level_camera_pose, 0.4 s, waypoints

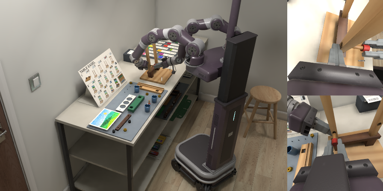R 102 1184 2189, -80 48 36, 41 1 91, 17. L 25 1213 2211, 41 70 59, 89 -17 -42, 0. Base. Camera 2112, 0 56 83, 100 0 0
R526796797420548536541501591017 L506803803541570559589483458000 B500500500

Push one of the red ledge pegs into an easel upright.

R523796798419547536541501591000 L507803802
